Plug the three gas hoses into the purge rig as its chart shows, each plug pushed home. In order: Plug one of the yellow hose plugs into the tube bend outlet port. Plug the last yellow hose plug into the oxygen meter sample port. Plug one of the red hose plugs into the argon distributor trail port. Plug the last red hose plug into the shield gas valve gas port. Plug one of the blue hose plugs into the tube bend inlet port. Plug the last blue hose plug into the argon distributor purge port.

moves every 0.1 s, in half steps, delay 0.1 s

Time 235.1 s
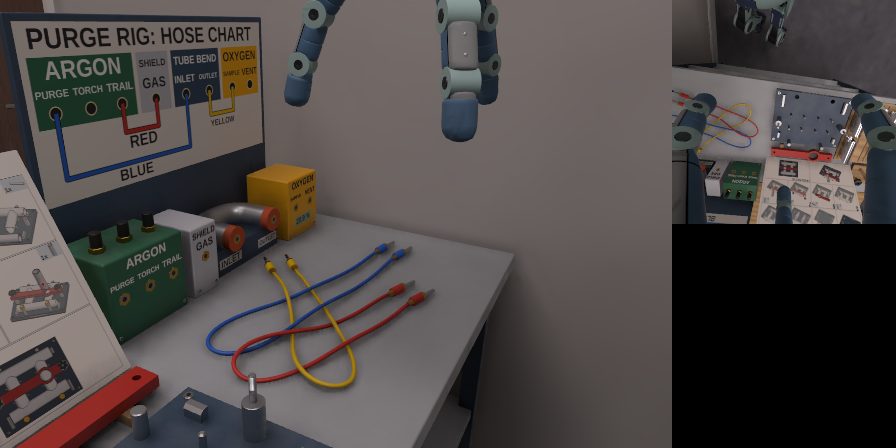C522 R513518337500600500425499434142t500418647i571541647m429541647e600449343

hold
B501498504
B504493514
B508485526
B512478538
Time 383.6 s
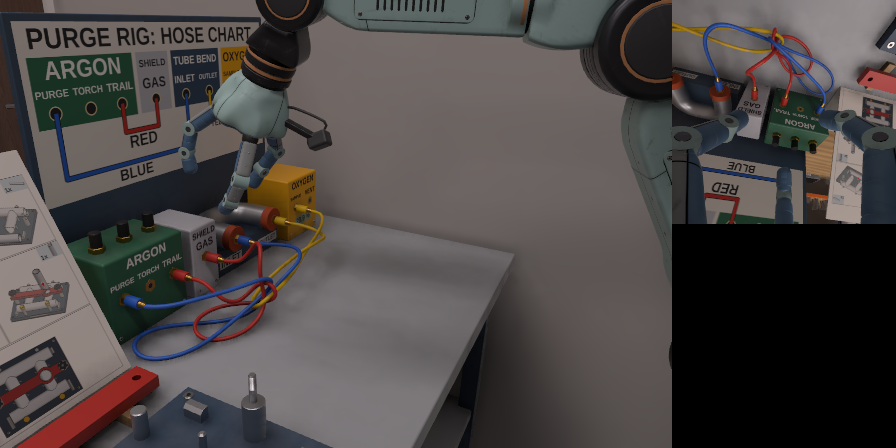C522 R466554413458589518434484426081t500451646i542524646m458524647e579508381

R556480545497514513500
R557486543499516514500
R557490543500516513500
R553494542500514513500
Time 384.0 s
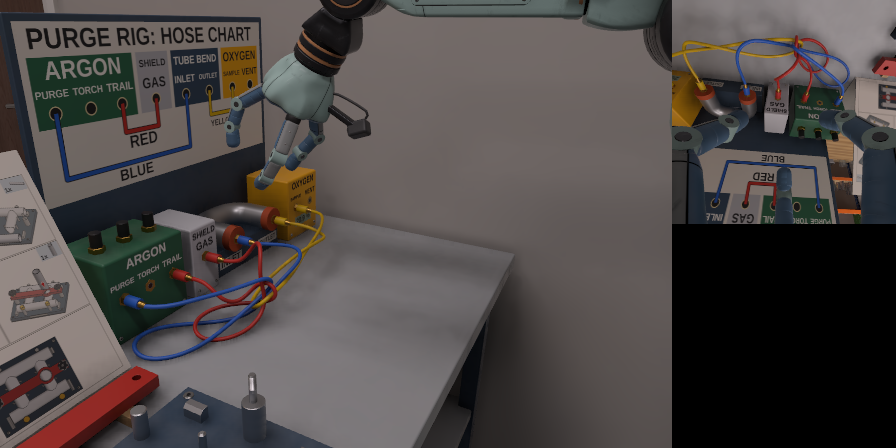C522 R477551422452585521429477433081t500451647i542524646m458524647e589505379

R548496538502512512500
R536496530502510509500
R523496518501508504500
R509498508
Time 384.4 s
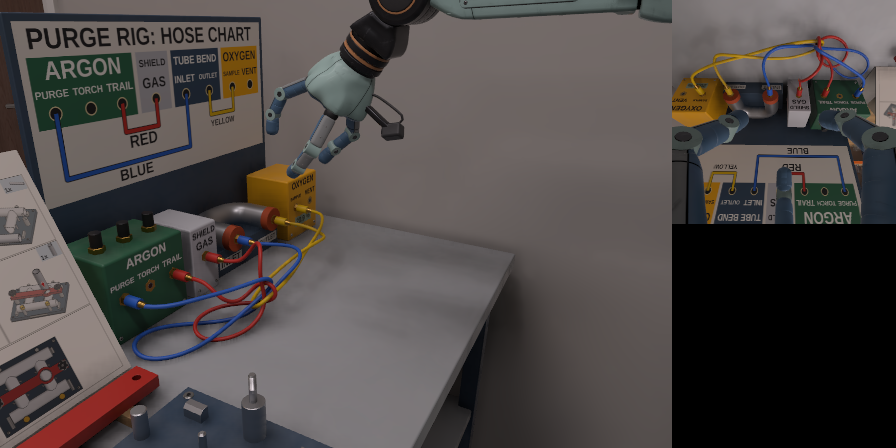C522 R487549430447580527426470440081t500451647i542524646m458524647e599502375

R503500503
R500502500500500500500
hold
R500500500
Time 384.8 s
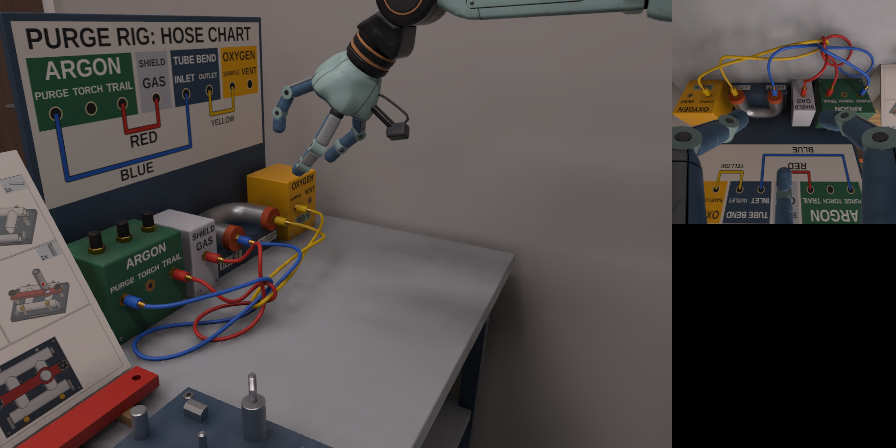C522 R488549431447580527425470441081t500451647i542524646m458524647e600502375

hold
hold
hold
hold
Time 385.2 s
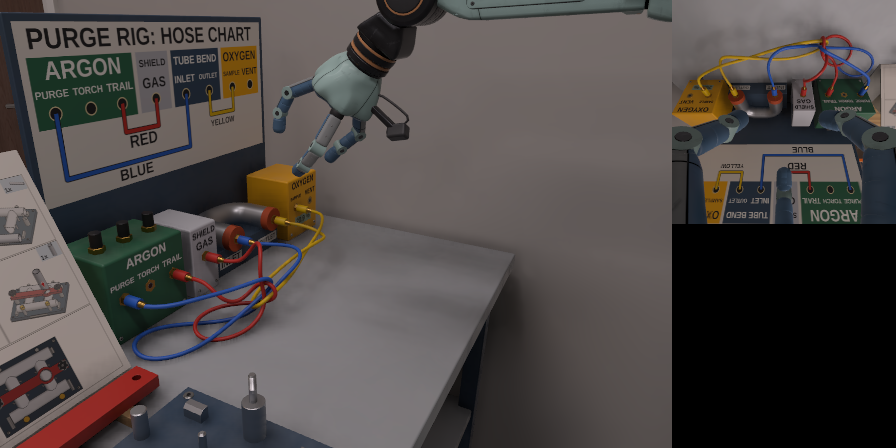C522 R488549431447580527425470441081t500451647i542524646m458524647e600502375

hold
hold
hold
hold
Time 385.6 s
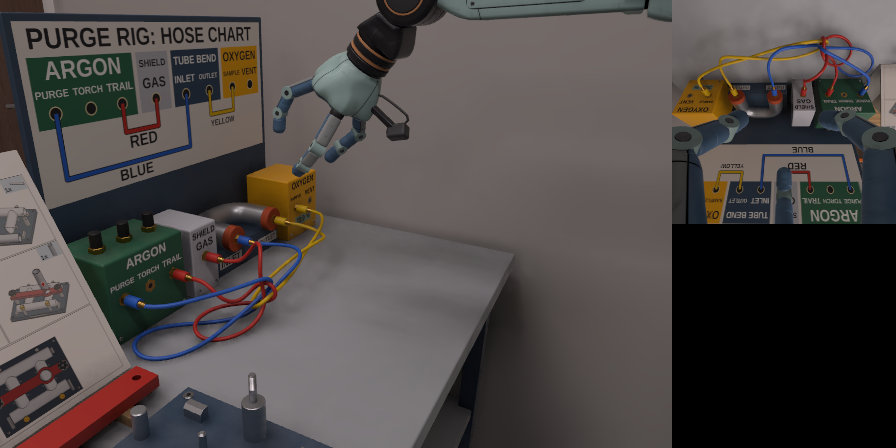C522 R488549431447580528425470441081t500451647i542524646m458524647e600502375

done
